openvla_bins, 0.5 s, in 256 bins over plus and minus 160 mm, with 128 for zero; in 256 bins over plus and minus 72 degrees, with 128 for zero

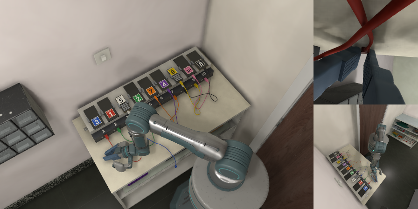R -287 301 1651, -85 30 43, -1 81 -59, 10. Base. Camera 2403, -3 -48 -88

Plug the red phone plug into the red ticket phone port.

128 119 112 128 128 128 1 128 128 128
